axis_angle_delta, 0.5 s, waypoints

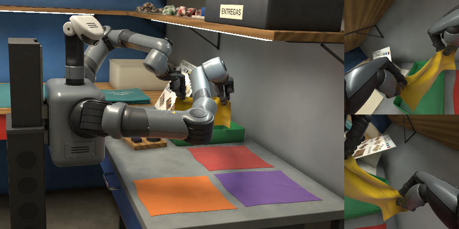R 646 67 193, 33 19 -93, 56 75 35, 0, tips 16 35 124, 24 49 125, 6 49 125, -14 43 57. L 499 159 191, 33 6 -94, -67 -69 -28, 0, tips 14 -45 119, 23 -46 123, 6 -59 121, -14 -43 56. Base. Camera -149 -1466 549, 34 91 -24, 94 -34 5

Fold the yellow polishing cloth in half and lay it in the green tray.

right position: 2.2 4.8 -0.4; rotation: -0.10 -0.55 0.83 6.5; thumb: 0.5 3.6 -1.7; index: -0.2 -1.8 -0.8; middle: 0.0 -1.7 -1.1; ring: 0.0 -0.1 0.0
left position: 0.8 2.6 -0.2; rotation: -0.19 -0.40 0.90 7.0; thumb: 0.7 -1.6 -0.8; index: -0.1 1.5 -0.8; middle: 0.0 0.4 -0.2; ring: 0.0 0.0 0.0
base: 0.0 0.0 0.0
